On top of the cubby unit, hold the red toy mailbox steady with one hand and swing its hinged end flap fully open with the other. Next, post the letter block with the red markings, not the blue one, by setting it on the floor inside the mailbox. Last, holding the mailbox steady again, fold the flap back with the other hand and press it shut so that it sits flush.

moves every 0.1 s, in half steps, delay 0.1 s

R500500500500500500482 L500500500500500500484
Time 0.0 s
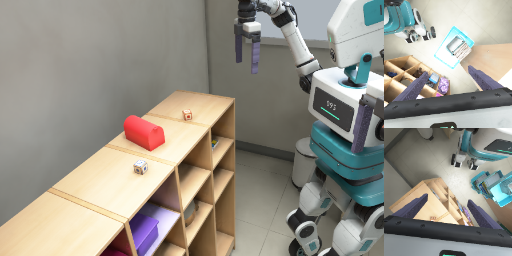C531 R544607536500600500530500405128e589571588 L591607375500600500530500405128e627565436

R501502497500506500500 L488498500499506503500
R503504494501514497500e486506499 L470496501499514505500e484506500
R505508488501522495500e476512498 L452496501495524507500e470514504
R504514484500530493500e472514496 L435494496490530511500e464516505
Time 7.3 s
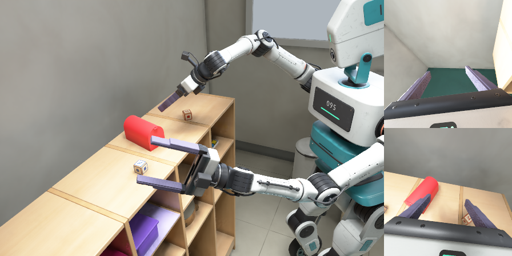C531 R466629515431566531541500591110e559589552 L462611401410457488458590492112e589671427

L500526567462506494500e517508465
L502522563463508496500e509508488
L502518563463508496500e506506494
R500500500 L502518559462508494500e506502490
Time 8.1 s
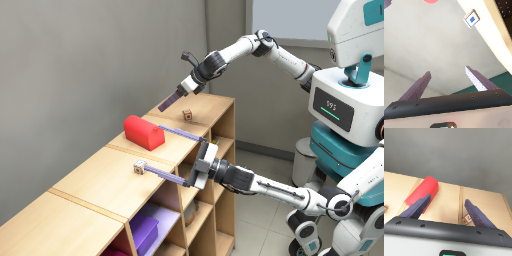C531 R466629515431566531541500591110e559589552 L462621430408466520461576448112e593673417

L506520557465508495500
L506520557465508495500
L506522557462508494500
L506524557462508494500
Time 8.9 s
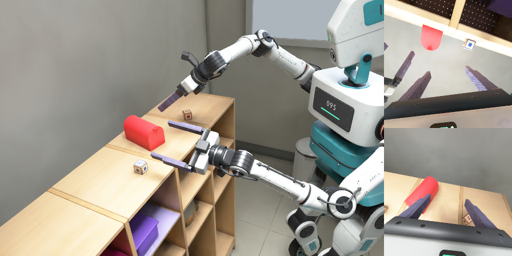C531 R466629515431566531541500591110e559589552 L465631455410491543458540419112e593668413

L507526559462508494500
L507526559462508494500
L507526556464506493500
L505524548469506495500
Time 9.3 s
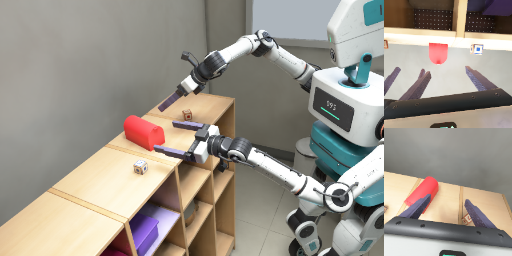C531 R466629515431566531541500591110e559589552 L466637468413508548454518413112e590663414

L504518542476506495500
L504514530481504495500
L503510521486502496500
hold
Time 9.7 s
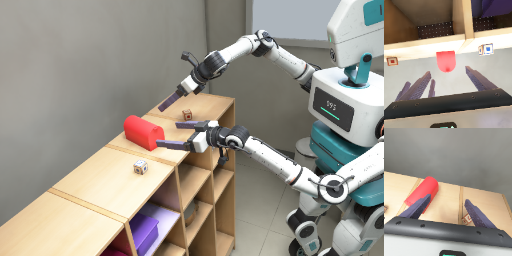C531 R466629515431566531541500591110e559589552 L467641477415521548451501413112e587658417

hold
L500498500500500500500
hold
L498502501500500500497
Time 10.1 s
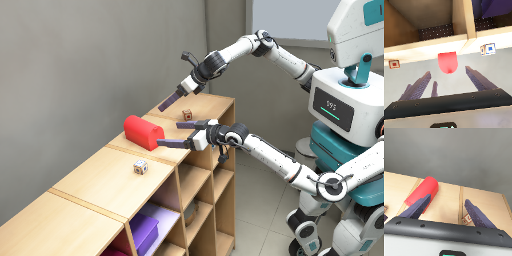C531 R466629515431566531541500591110e559589552 L467642478415522548451500413112e586658417

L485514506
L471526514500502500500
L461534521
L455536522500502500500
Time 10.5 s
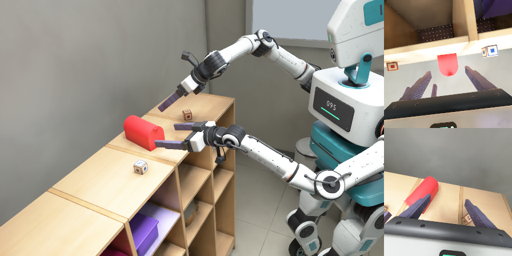C531 R466629515431566531541500591110e559589552 L464644480416523549450500413109e585657420

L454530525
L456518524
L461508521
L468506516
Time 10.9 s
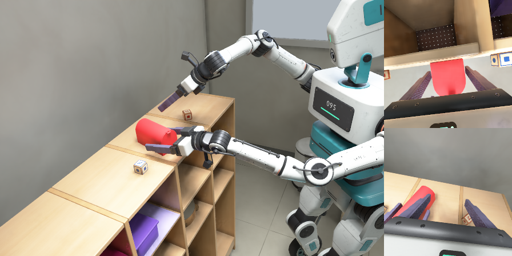C531 R466629515431566531541500591110e559589552 L454651485416522550449500414109e581653432

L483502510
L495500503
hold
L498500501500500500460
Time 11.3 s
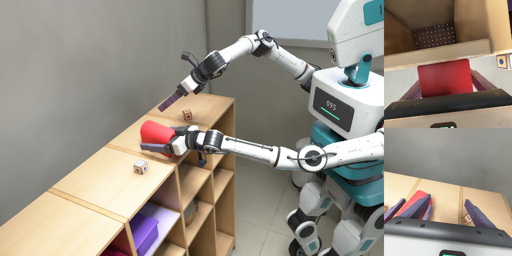C531 R466629515431566531541500591110e559589552 L450651487416522550449500414109e579648439

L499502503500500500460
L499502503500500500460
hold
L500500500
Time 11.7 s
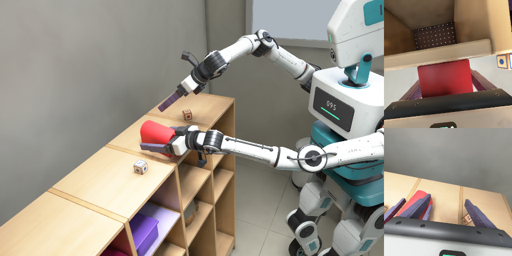C531 R466629515431566531541500591110e559589552 L450652488416522550449500414109e579648440

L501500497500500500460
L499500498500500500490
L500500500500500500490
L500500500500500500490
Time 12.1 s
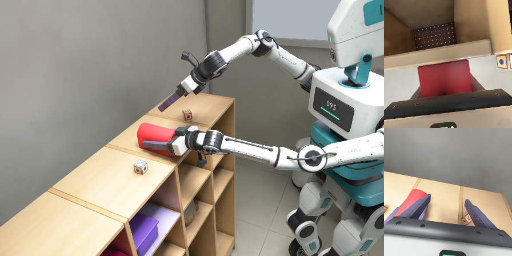C531 R466629515431566531541500591110e559589552 L450651487416522550449500414075e579648440

L500500500
hold
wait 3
L506500515500498500500
L512500532500494500500
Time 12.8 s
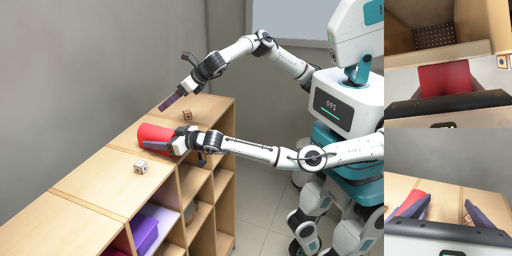C531 R466629515431566531541500591110e559589552 L450651488416522549449500414075e579648440

L515500542500492500500
L518500547500494500500
L518502547500494500500e504510502
L520502546500494500500
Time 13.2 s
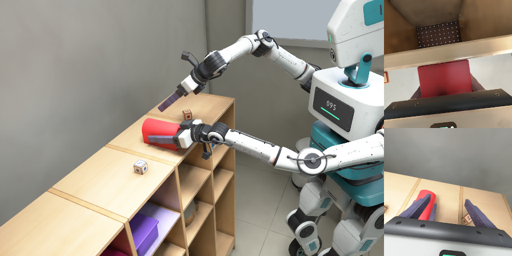C531 R466629515431566531541500591110e559589552 L454652499413522544455500411075e580652439

L518502543500494500500
L514502536500494500521
L506500522
L501500506
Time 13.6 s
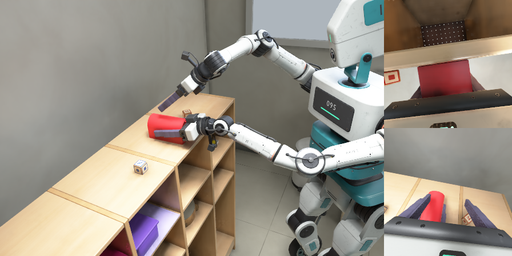C531 R466629515431566531541500591110e559589552 L457652506411523540458500409087e580654443

hold
L503500498
L517500493
L533498485
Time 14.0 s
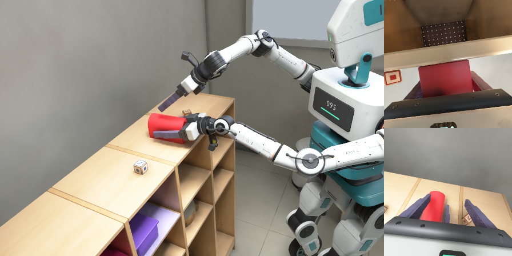C531 R466629515431566531541500591110e559589552 L459652506411522541458499409096e581656441

L550498475
R501500497 L563498470
R507504484 L571498467
R515508466 L573496466
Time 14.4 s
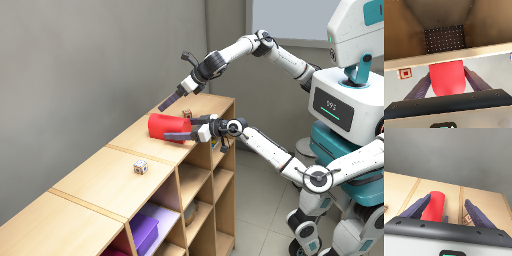C531 R466629514431566531541500591110e559589551 L472651499411522540459499409096e586666429

R521510448 L571492467e528526442
R525512439 L565488469
R522512446 L553486476
R516510460 L539486484
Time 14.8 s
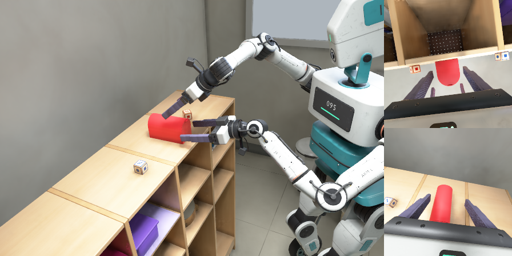C531 R471632503431566531542500591110e560590545 L485649493411522540459499409096e591670420

R509506481 L519492493
R503502494 L505498497
hold
hold
R489520504497500495494
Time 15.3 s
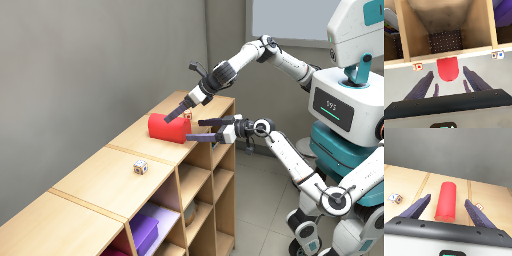C531 R472632499431566531542500591110e560591540 L489648491411522540458499409096e592671417

R477542511494500490500
R465562516494502485500
R461570516493500483500
R464560514495500487500
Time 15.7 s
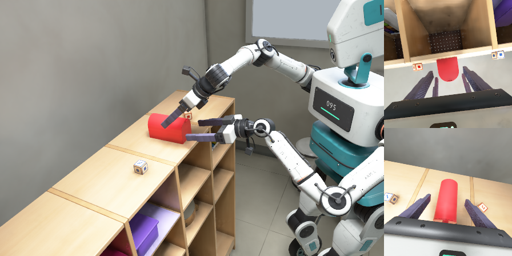C531 R468641501437572529542500591110e557596540 L489648491411522541458499409096e592671417

R471544514496500493500
R485524506
hold
R502500499500500500500
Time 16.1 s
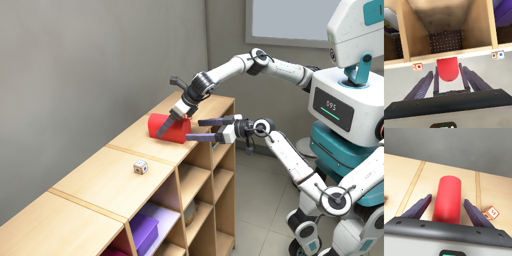C531 R462651504442577527542500591104e553603540 L489648491411522541458499409096e592671417

R499500498500500500460
R499500498500500500460
R500500500500500500460
hold
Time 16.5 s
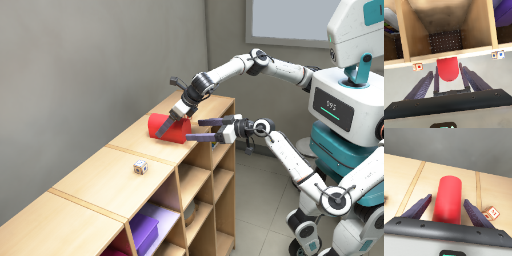C531 R461651504442577527542500591104e553604540 L489648491411522541458499409096e592671417

R500500500500500500460
R500500500500500500460
R498498501500500500490
R494492510500500500490
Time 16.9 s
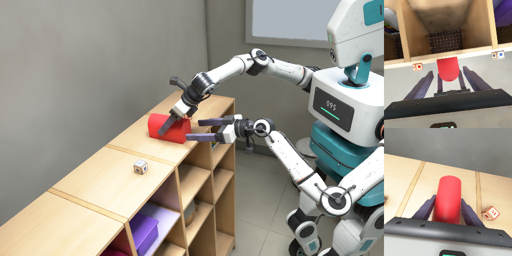C531 R462651504442577527542500591074e553603540 L489648491411522541458499409096e592671417

R486484520500500500490 L498500501500500500497
R479486531 L490496515
R476494537 L481492527
R474500538 L473490537
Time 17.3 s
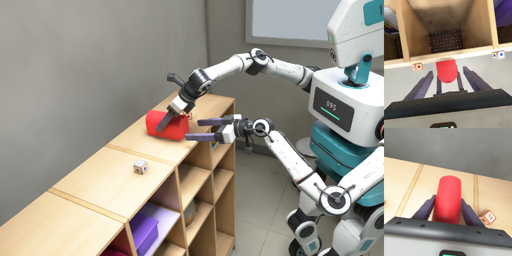C531 R459649508442577527542500591074e552604541 L488647493411522541458500409096e592671418

R476504535 L470488540
R484508523 L474488538
R491512512 L479492531
R498508504 L490494518
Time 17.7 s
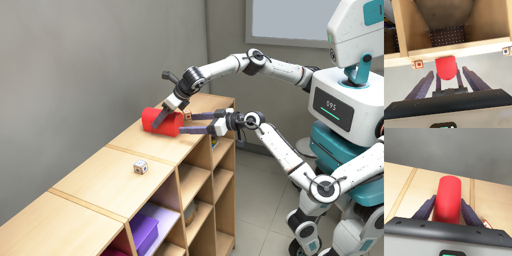C531 R454650515442577527542500591074e551605545 L481645502411522541458500409093e586666428

hold
hold
hold
L482506506
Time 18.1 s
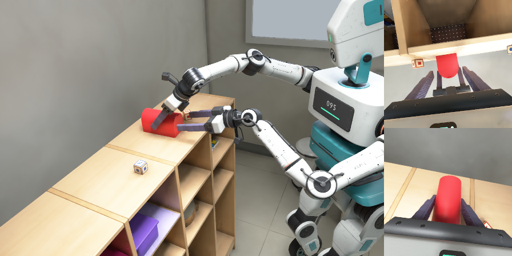C531 R453651516442577527542500591074e551605545 L480644503411522541458499409093e586666429

L466510513
L463510519
L467510515
L482506508
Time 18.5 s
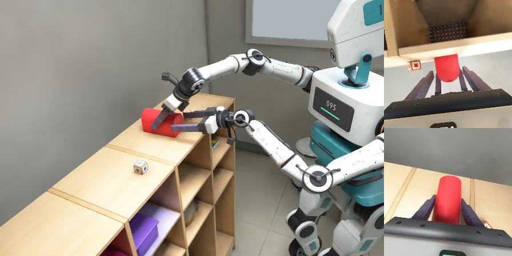C531 R454651516442577527542500591074e551605545 L474646506411522541458499409093e584664433

hold
L500498500
L499500498500500500479
hold
L500500500
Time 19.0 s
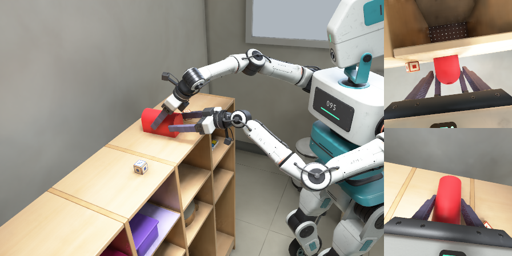C531 R454651516442577527542500591074e551605545 L472647507411522541458499409093e584663435

hold
hold
hold
L503500498500500500500
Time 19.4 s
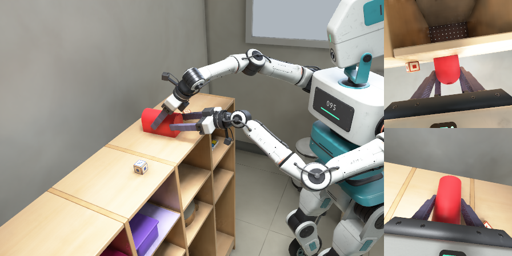C531 R454651516442577527542500591074e551605545 L472647507412522541458500409076e584663435

L518504492500500500496
L533512485
L538526482
L535538484
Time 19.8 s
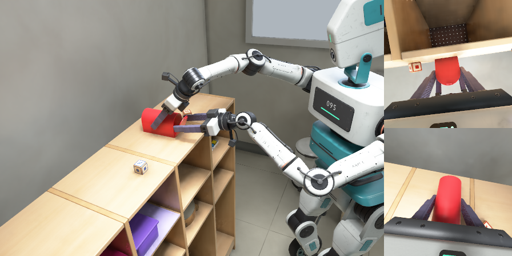C531 R454651516442577527543500590074e551605545 L478649504411521540459500409076e586668430

L524542490
R500500500500498500500 L511538496497502499512
L503526498497502499500
hold
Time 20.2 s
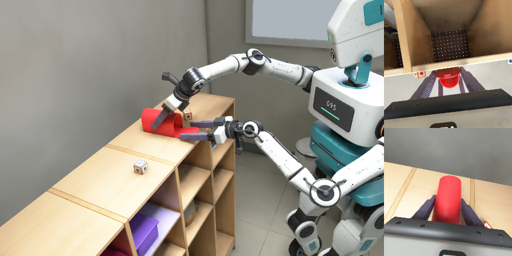C531 R454651516441576527542500591074e551605546 L482656503411522541458500409076e590673428

hold
hold
hold
L502496499
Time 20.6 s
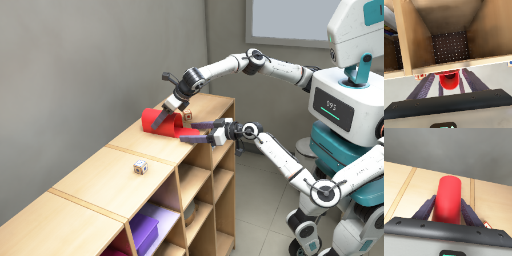C531 R454651515441577527541500591074e551605546 L482656502412522541458500409088e590674427

L515482494
L530466485e503490473
L554460469
L565462453500502500504
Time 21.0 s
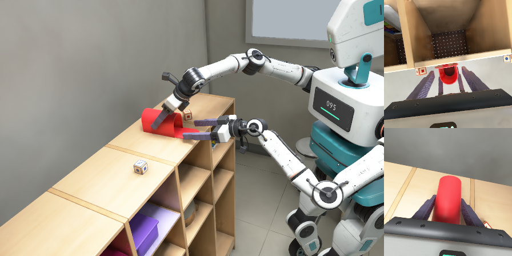C531 R454651516441577527541500591074e551605546 L489650499411522541458499409088e591673422

L539474428500506500500
L502488408499510498500
L483496399499510498500
L479496397500510500500
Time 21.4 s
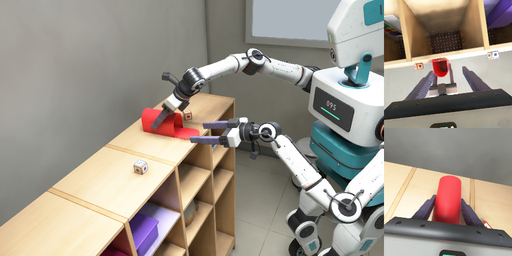C531 R454651516441577527542500591074e551605546 L492647483414523545454499411092e596671410

L477496398500510500500
L476494400502510499500
L483494420502508499500
L487496443500506500500
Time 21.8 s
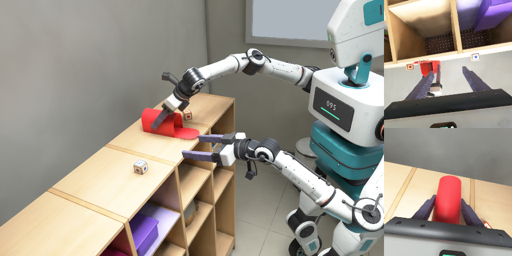C531 R454651516441577527542500591074e551605546 L488646461417523551447500415092e603664396

L493498472
hold
L500502500
hold
R498502501500500500524
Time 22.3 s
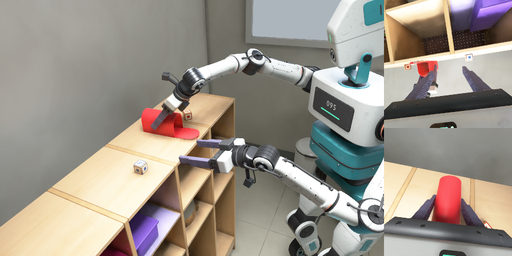C531 R454651516441577527542500591074e551605546 L486645455418523553445500416092e604663393

R500500500
hold
hold
R502496499
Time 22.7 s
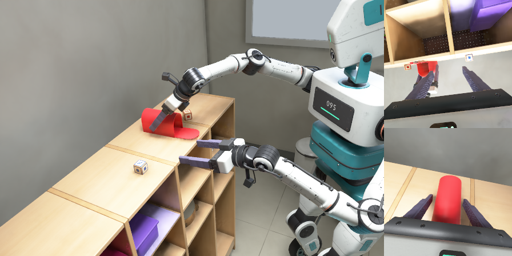C531 R454651515441577527542500591098e551605546 L486645455418523553446500416092e604663393

R511480496502500503500
R522462490503500510500
R535438484506500515500
R544424484507498517500
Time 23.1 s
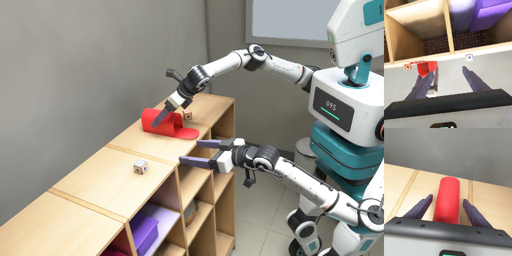C531 R458643513436572529541500591098e553599548 L486645455418523553445500416092e604663393

R548434499505488513500e532438546
R549454520505478509466e534440582
R545476536503470505500
R541492543500466500500
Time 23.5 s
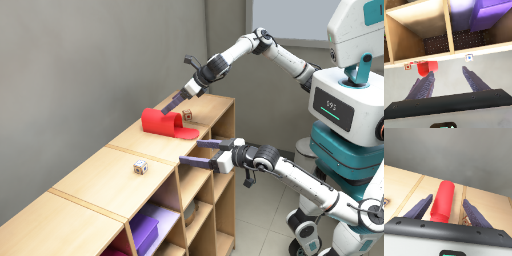C531 R468632515427565523530500595098e559588558 L486645455418523553445500416092e604663393

R538502545499466498500
R538508545499464498500e524520620
R541516546502464499500e521542622
R541524546500466500500
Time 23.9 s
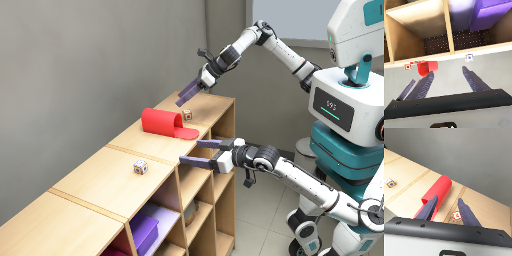C531 R477633525424565502503500600064e565588585 L486646455418523553445500416092e604663393

R540536544500466500500
R539542542500466500500
R531540533499474498500
R522532522501482497500e515558549
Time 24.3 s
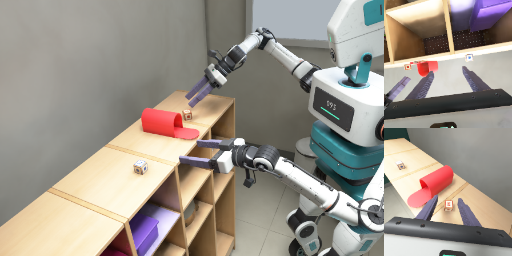C531 R486641535425564481476500597064e574604613 L486645455418523553445500416092e604663393

R512518512502490499500e506538526
R503508505
R500500500
hold
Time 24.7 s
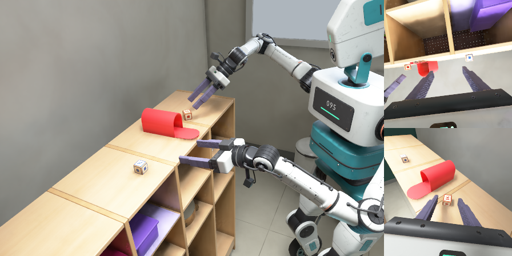C531 R488644537426564478471500596064e575609616 L486645455418523553445500416092e604663394

hold
hold
hold
R495514499
R489530497
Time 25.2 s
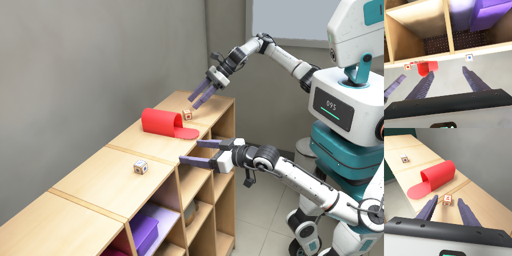C531 R487645537426564478472500596064e574609616 L486645455418523553446500416092e604663393

R486542496500498500500 L500500500
R485548495
R485540495
R486528496
